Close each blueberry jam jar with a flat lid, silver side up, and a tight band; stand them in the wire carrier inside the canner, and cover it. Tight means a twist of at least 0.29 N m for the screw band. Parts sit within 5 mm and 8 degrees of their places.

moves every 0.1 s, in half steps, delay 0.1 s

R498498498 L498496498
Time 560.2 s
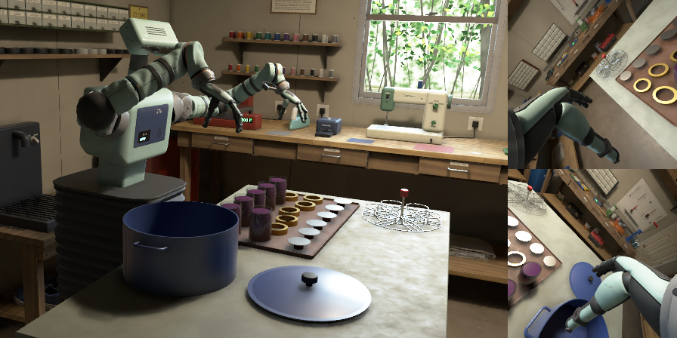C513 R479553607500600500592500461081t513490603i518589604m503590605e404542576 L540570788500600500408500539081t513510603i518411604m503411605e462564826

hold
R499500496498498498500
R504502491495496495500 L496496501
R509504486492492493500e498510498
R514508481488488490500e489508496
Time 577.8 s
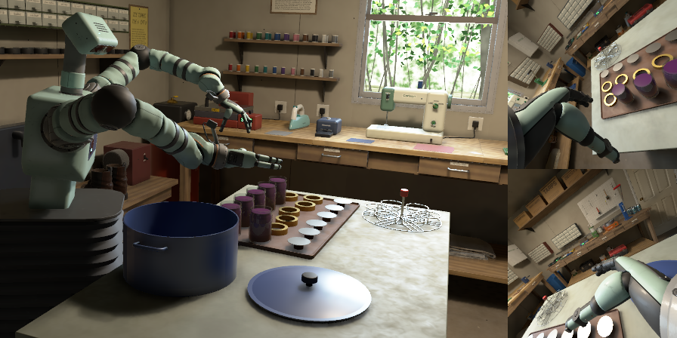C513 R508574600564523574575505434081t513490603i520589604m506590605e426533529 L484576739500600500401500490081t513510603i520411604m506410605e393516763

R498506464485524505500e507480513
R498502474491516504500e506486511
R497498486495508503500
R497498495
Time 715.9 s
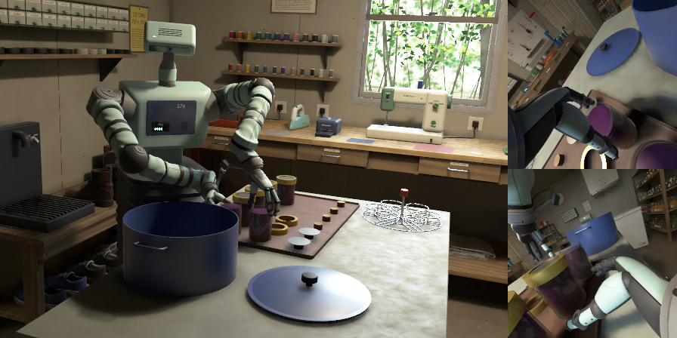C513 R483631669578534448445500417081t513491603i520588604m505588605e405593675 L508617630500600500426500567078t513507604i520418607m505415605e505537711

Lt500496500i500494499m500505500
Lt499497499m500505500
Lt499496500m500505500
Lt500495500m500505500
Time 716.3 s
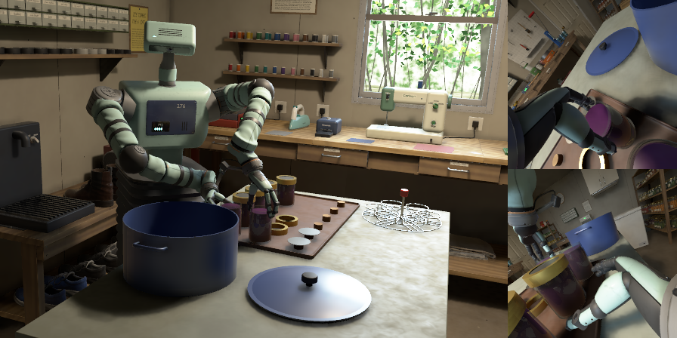C513 R483631669578534448445500417081t513491603i520588604m505588605e405593675 L508618630500600500426500567071t513502605i519416606m505421605e505538711

Lt500495500m500505500
Lt500495500m500499500
Lt500498500m500499500
L498496502t500491500i500503501m500505499
Lt501480499i500509502m500512499
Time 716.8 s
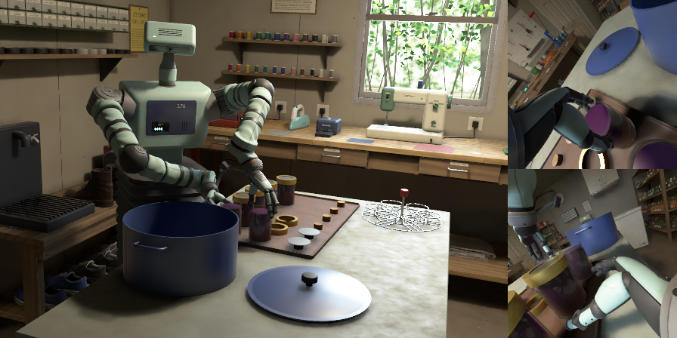C513 R483631669578534448445500417081t513491603i520588604m505588605e405593675 L508618630500600500426500567066t513497604i519414605m505423605e505538711

R496496499 L498492502t501472497i500513503m500515498
R481490490500502500500 L498472502m500515498
R460484478500504500500 L500446502t501474496i500509501m500518497
R437474465500506500500 L498416502
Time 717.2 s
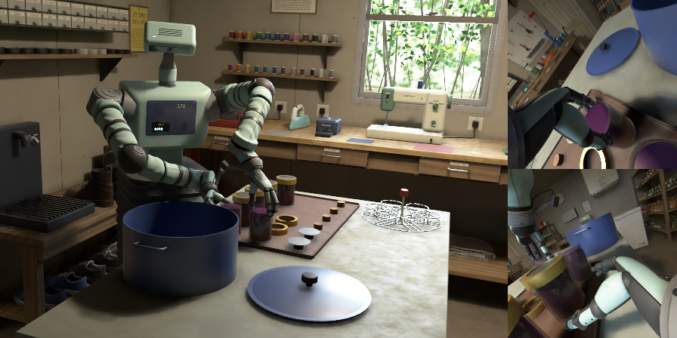C513 R481631668578534448444500417081t513491603i520588604m505588605e404593674 L508616630500600500426500567059t513493605i520420607m505424605e505536711

R420468454500508500500 L497388503
R408464446498510500500 L495374503
R403462441498510500500e415466457 L494374510500498500500
R401462440500510498500e413454460 L485388534500488500500
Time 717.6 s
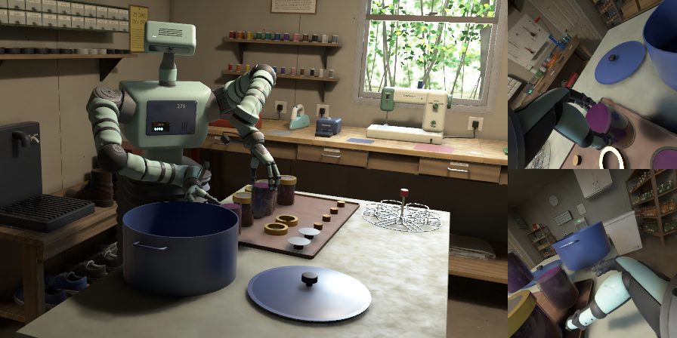C513 R465625657575535444440500420081t513491603i520588604m505588605e388590665 L508594630500600499426500567057t513493605i520422607m505424605e506524715

R403462439500512498500 L471412564502476500500
R403460439498512500500 L459456591502466500500e477432534
R401460440498512500500 L452498607502458500500
R401462440500512500500 L449520614502456500500
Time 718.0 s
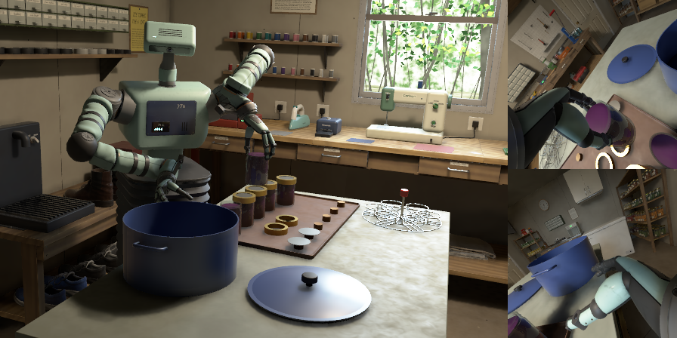C513 R443617643571534438434500425081t513491603i520588604m505588605e368579657 L502577642500600499416500554057t514493605i520422607m505424605e503508724

R403462439500512500500 L449530614502456500500
R403460439498512500500 L451530613502456500500
R405460439498510500500 L453530613502456500500
R405460441500510500500 L453534611502456500500
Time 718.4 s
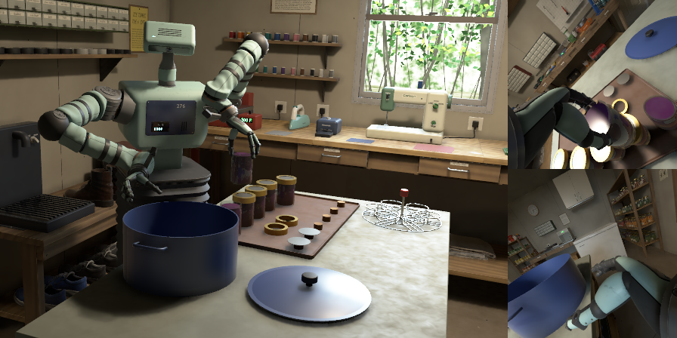C513 R421608629565534432428500431081t513491603i520588604m505588605e347563657 L491583666500600499403500524057t513493605i520422607m505424605e499500729

R403460441500512502500 L454544606502458502500
R404462443500512502500 L461566591504464501500
R406462443500510500500 L470586570504472499500
R407462441500510500500 L485588542502484502500
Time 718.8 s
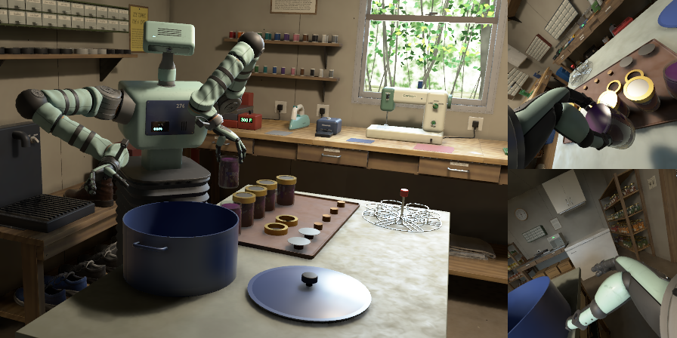C513 R399600615560534428423500436081t513491603i520588604m505588605e330549664 L481595688500600499400500494057t513493605i520422607m505424605e495501726

R414462445500510500500 L496578517500494502500
R429468458500508500500 L500554508
R447476473498506502500 L501528506
R471484488498504500500 L501510504
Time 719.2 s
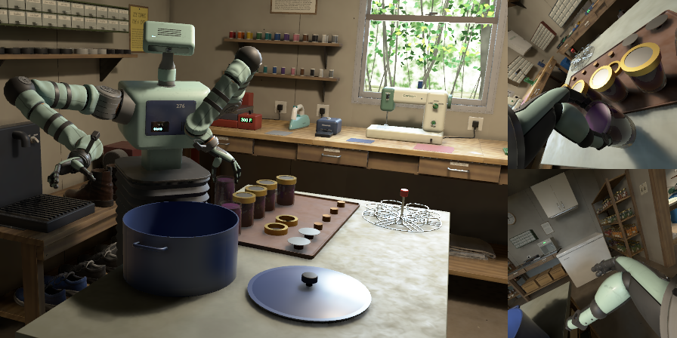C513 R380594602555534424419501441081t513491603i520588604m505589605e318542674 L478612693500600500401500486057t514493605i520422607m505424605e494512717

hold
hold
hold
hold
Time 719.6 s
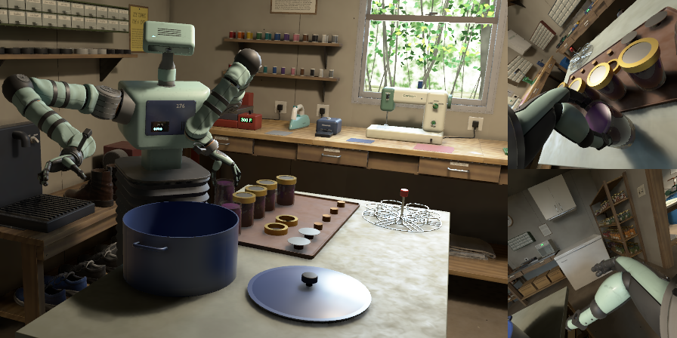C513 R376592600554534423418500443081t513491603i520588604m505589605e317541676 L478614694500600500401500486057t513493605i520422607m505424605e494514716

hold
hold
hold
R503496503 L503494503
R505494503 L505494503
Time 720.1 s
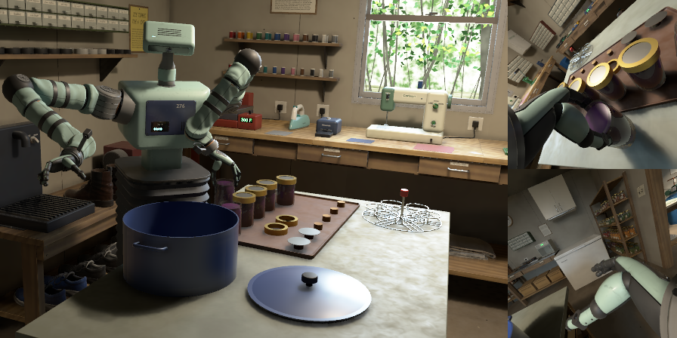C513 R376592600554534423418500443081t513491603i520588604m505589605e317541676 L478614694500600500401500486057t513493605i520422607m505424605e494514716

R503494503
hold
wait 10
Lt500474495i498507500
hold
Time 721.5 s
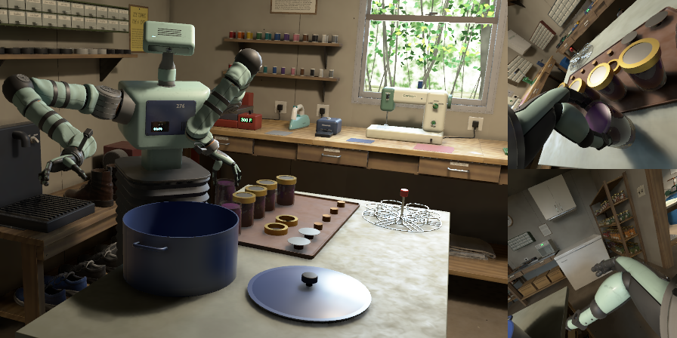C513 R377592600554534423418500443081t513491603i520588604m505589605e317541675 L479614694500600500401500486057t513493605i520422607m505424605e494514716

hold
hold
hold
hold
hold
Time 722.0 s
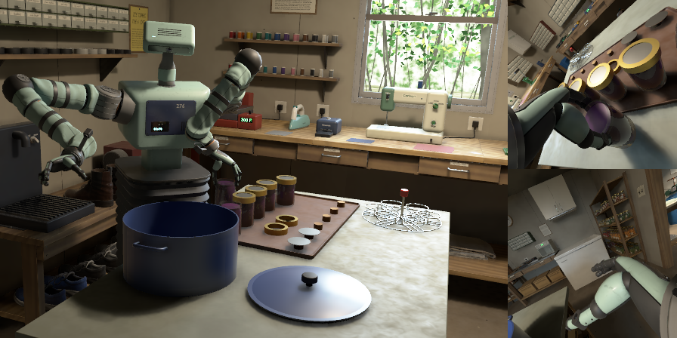C513 R377592600554534423418500443081t513491603i520588604m505589605e317541675 L479614694500600500401500486057t514492605i519422606m505424605e494514716

hold
hold
Lt499475495i500507501
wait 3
L501510504
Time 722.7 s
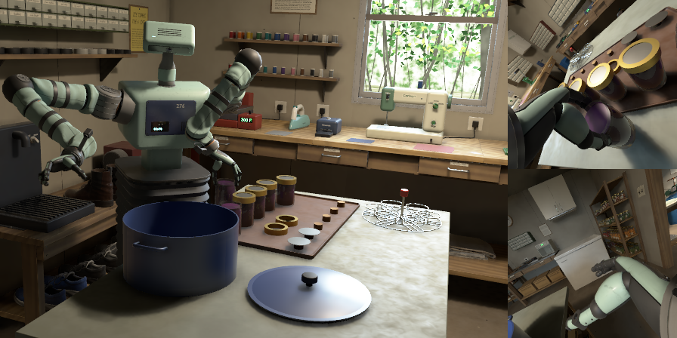C513 R377592600554534423418500443081t513491603i520588604m505589605e317541675 L479614694500600500401500486057t513492604i520422607m505424605e494514716

L501526506t500481498i499505501m501514499
L501524506t500493500i500502500m500505500
L501512504t500501500i500499500m500499500
Lt500501500i500499500
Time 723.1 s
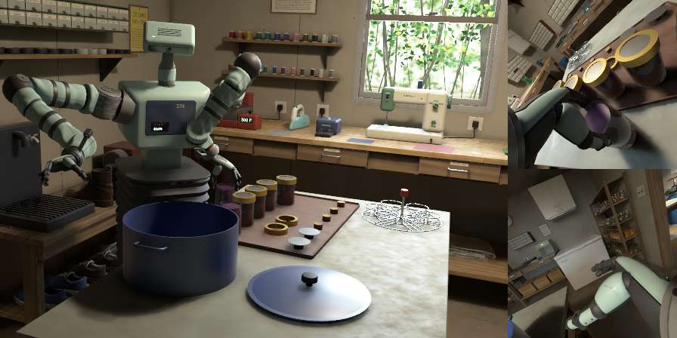C513 R377592600554534423418500443081t513491603i520588604m505589605e317541675 L479619694500600500401500486058t512493604i520421607m506423606e494517714

Lt500501500i500498500m500498500
Lt500501500i500497500m500498500
Lt500505500i500495499m500494500
L502498502t500514499i500494499m500492500
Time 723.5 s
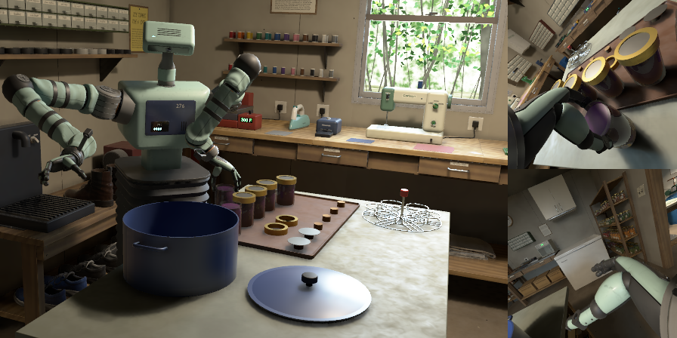C513 R376592600554534423418500443081t513491603i520588604m505589605e317541675 L479619694500600500401500486064t512496604i520419607m505421605e494518714

R503498505 L500494502i500495499m500495500
R514502519500496500500e507496494 L500472502t500506500i500496499
R530508534500492500500 L500446502i500497499
R547516553500488500500 L501416504t500497501
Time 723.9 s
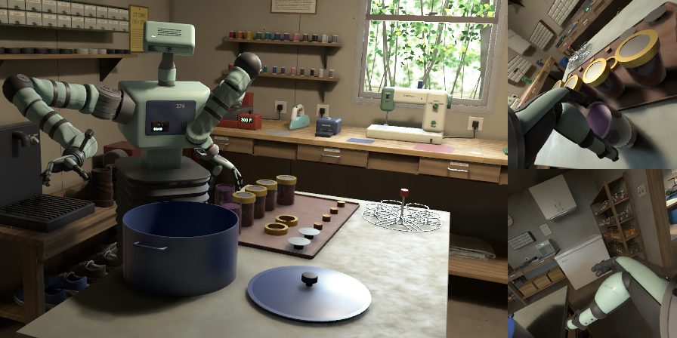C513 R378593602555534424419500442081t513491603i520588604m505589605e318541675 L479617694500600500401500486081t512509604i520413605m505415605e494516715

R562526568500482500500 L506396499t500499500i500499500m500499500
R570530577500480500500 L529402481502506500500i500501501
R575532582500478500500 L554424457502512500500i500503501
R578532583500476500500 L577474438500514500500
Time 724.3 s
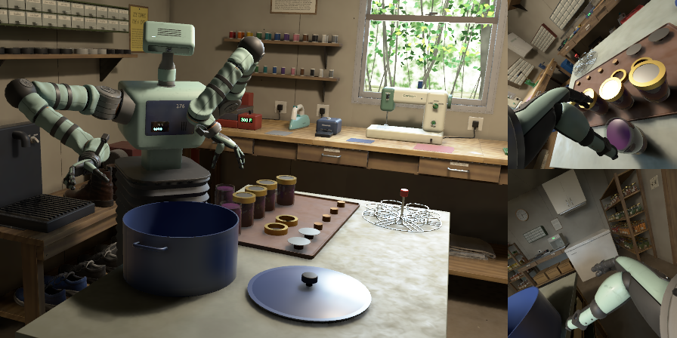C513 R390598616564534431426500433081t513491603i520588604m505589605e321545671 L482597692500600500401500489081t512507604i520412605m505414606e497502726

R577534581500478500500 L590522427500516498500
R577534581500478500500e551550464 L594544424500518498500
R578534583500478500500 L592548425498518498500
R578532585500478500500 L593548428496520499500e549566479
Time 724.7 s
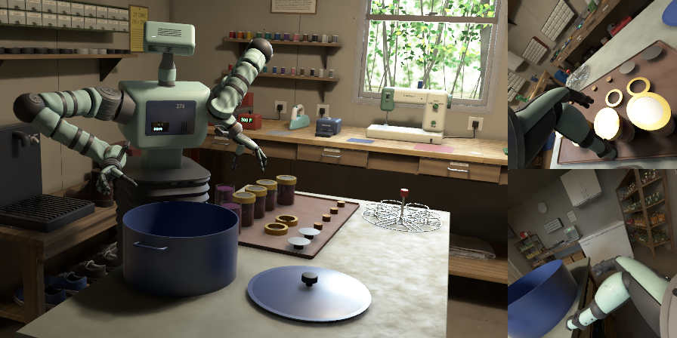C513 R408607634574534443439500421081t513491603i520588604m505589605e331555663 L500599676500600501400500500081t512507604i520414605m505414605e504506726

R576532586500476500500 L593548428498520498500e555578482
R576532584500476500500 L593550428498518498500e547584481
R578532583500478500500 L592552426496518499500
R576534584500478500500 L592552426496518499500
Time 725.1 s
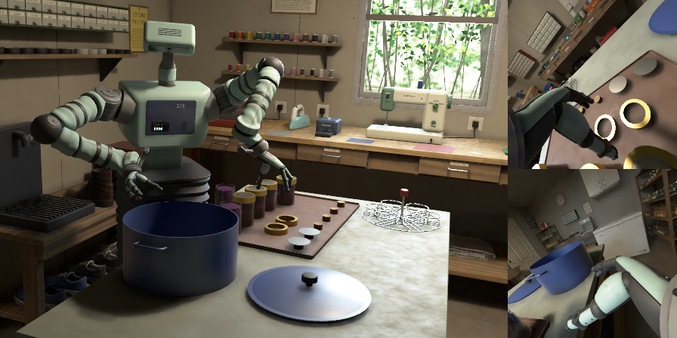C513 R425614653583534456453500412081t513491603i520588604m505589605e345571659 L521610660500600501401500515081t512507604i520414605m505414605e514522721

R576534584500476500500 L588550427498518498500
R576532584500476500500 L578550438498518498500
R575532582500478498500 L565550449496514499500
R573534582500478500500 L540544469496508499500
